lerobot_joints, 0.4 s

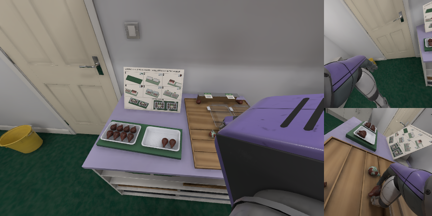R joints -14 46 46 79 91 -72 -74, 244 -567 818, -1 0 -100, 88 47 -1, 18, tips 16 24 124, 15 71 125, 7 43 71, -10 40 63. L joints 24 68 50 114 78 -109 7, 349 470 1180, 0 0 -100, -100 0 0, 96, tips 15 12 123, 21 -106 124, 4 -106 125, -13 -107 122. Torso joints 465. Base. Head -34 42. Camera 139 -47 1359, 61 -42 -68, -56 -83 0
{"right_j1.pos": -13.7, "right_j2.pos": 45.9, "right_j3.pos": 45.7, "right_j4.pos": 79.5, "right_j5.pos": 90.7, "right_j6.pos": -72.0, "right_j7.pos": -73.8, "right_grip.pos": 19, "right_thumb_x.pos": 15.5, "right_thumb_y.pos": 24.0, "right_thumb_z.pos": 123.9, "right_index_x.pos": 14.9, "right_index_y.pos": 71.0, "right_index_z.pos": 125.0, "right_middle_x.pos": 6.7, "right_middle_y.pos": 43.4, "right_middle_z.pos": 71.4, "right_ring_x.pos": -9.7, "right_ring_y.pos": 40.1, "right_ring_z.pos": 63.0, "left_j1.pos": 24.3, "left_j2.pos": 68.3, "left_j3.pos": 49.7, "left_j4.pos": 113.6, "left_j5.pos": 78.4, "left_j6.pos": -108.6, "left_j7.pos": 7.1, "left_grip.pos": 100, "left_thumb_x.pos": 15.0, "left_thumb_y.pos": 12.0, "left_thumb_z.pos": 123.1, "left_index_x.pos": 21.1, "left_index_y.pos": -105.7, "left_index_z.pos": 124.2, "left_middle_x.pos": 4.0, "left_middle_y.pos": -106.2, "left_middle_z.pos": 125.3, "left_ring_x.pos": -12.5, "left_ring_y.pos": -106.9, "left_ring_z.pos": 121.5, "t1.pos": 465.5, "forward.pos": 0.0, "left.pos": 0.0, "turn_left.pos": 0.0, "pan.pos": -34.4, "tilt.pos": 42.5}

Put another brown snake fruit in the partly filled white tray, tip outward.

{"right_j1.pos": -17.2, "right_j2.pos": 47.4, "right_j3.pos": 51.2, "right_j4.pos": 87.7, "right_j5.pos": 91.0, "right_j6.pos": -74.7, "right_j7.pos": -65.3, "right_grip.pos": 3, "right_thumb_x.pos": 16.0, "right_thumb_y.pos": 33.6, "right_thumb_z.pos": 121.6, "right_index_x.pos": 16.1, "right_index_y.pos": 60.0, "right_index_z.pos": 123.1, "right_middle_x.pos": 6.7, "right_middle_y.pos": 43.4, "right_middle_z.pos": 67.5, "right_ring_x.pos": -9.7, "right_ring_y.pos": 40.4, "right_ring_z.pos": 58.4, "left_j1.pos": 24.3, "left_j2.pos": 68.4, "left_j3.pos": 49.7, "left_j4.pos": 113.6, "left_j5.pos": 78.4, "left_j6.pos": -108.5, "left_j7.pos": 7.0, "left_grip.pos": 100, "left_thumb_x.pos": 15.0, "left_thumb_y.pos": 12.0, "left_thumb_z.pos": 123.1, "left_index_x.pos": 21.1, "left_index_y.pos": -105.7, "left_index_z.pos": 124.2, "left_middle_x.pos": 4.0, "left_middle_y.pos": -106.2, "left_middle_z.pos": 125.3, "left_ring_x.pos": -12.5, "left_ring_y.pos": -106.9, "left_ring_z.pos": 121.5, "t1.pos": 465.5, "forward.pos": 0.0, "left.pos": 0.0, "turn_left.pos": 0.0, "pan.pos": -34.3, "tilt.pos": 42.5}
